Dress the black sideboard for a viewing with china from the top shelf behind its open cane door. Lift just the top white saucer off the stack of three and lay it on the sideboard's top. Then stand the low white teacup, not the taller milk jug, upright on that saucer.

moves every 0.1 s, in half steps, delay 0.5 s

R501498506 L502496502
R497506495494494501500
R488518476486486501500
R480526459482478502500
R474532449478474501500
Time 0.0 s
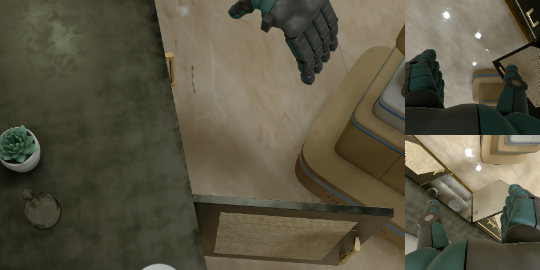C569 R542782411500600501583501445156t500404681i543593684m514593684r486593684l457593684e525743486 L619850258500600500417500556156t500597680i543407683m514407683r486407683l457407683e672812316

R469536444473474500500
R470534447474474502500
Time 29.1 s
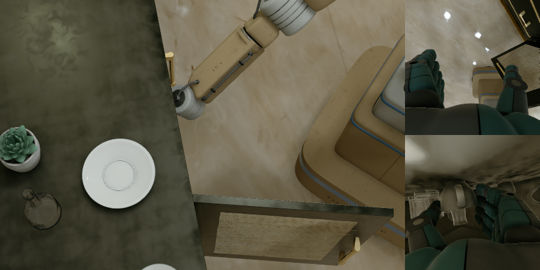C569 R443894437420545539449484415077t500415677i543518687m514518687r486518687l457518687e555819449 L619832258500600500417500556156t500597680i543407683m514407683r486407683l457407683e672790318

hold
R516490482500498500500
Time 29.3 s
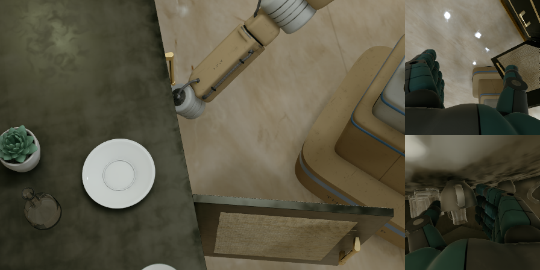C569 R443893437420546539449484415077t500415677i543518687m514518687r486518687l457518687e555819451 L619832258500600500417500556156t500597680i543407683m514407683r486407683l457407683e672790318

R530486460500496500500
R536482443500492500500
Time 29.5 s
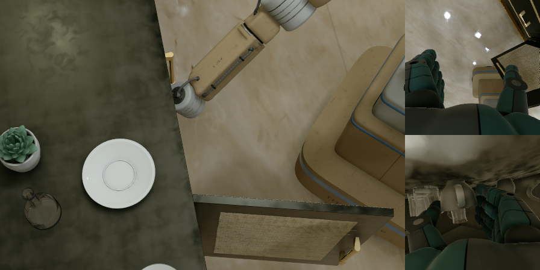C569 R443891437420545539449484415077t500415677i543518687m514518687r486518687l457518687e556820453 L619832258500600500417500556156t500597680i543407683m514407683r486407683l457407683e672790318

R535476430500486502500
R537476418500482502500
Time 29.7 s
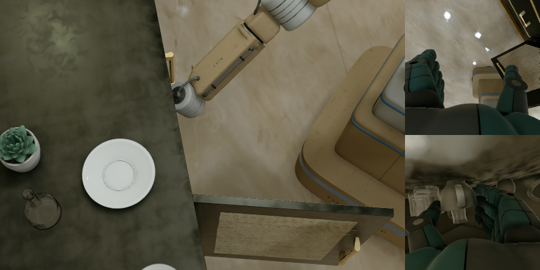C569 R443891437420545539449484415077t500415677i543518687m514518687r486518687l457518687e556820453 L619832258500600500417500556156t500597680i543407683m514407683r486407683l457407683e672790318

R537474412500478500500
R543470408500476500500
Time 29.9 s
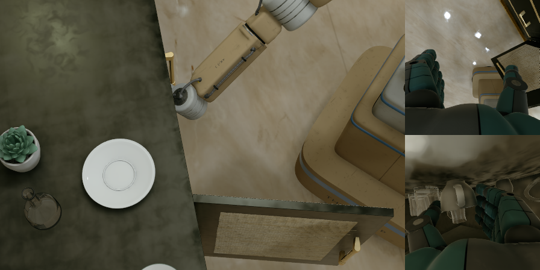C569 R445891434420546538450484415077t500415677i543518687m514518687r486518687l457518687e557820453 L619832258500600500417500556156t500597680i543407683m514407683r486407683l457407683e672790318

R548468413500474500500
R557464417500472500500
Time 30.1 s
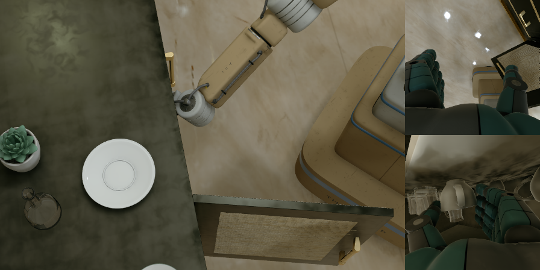C569 R449889427418546535454484413077t500415677i543518687m514518687r486518687l457518687e559822453 L619832258500600500417500556156t500597680i543407683m514407683r486407683l457407683e672790318

R566460430500472502500
R579458449500472502500
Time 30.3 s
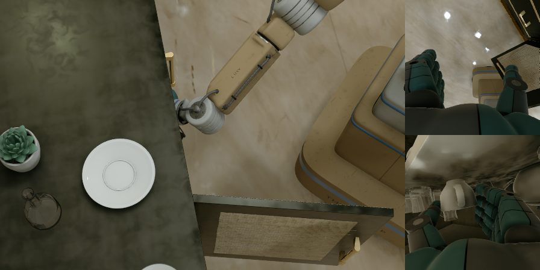C569 R452887417416545529461484410077t500415677i543518687m514518687r486518687l457518687e563824452 L619832258500600500417500556156t500597680i543407683m514407683r486407683l457407683e672790318

R587454470500472500500
R593452493498474500500
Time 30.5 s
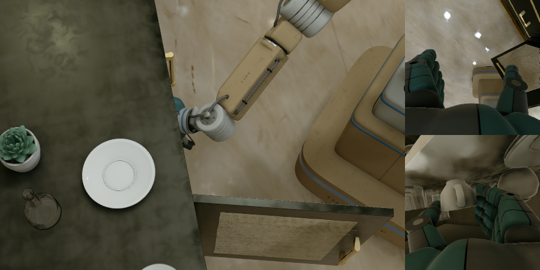C569 R457884407413546521469484406077t500415677i543518687m514518687r486518687l457518687e567826452 L619832258500600500417500556156t500597680i543407683m514407683r486407683l457407683e671790318

R595450511498478502500
R592446524500482502500
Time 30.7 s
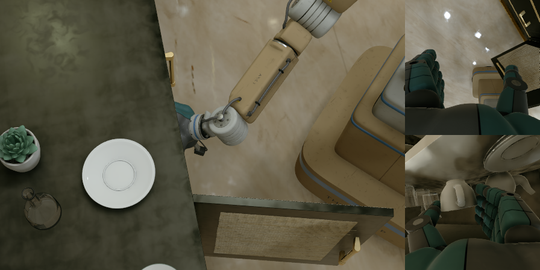C569 R464881397412546511480484403077t500415677i543518687m514518687r486518687l457518687e572828453 L619832258500600500417500556156t500597680i543407683m514407683r486407683l457407683e671790318

R587440530500484500500
R580432529500486500500
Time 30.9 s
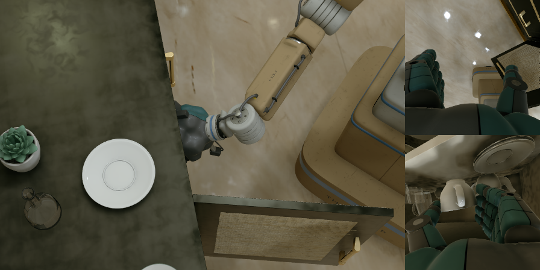C569 R473876392411546502490484402077t500415677i543518687m514518687r486518687l457518687e579831457 L619832258500600500417500556156t500597680i543407683m514407683r486407683l457407683e671790318

R573424524500488502500
R560412513500488502500
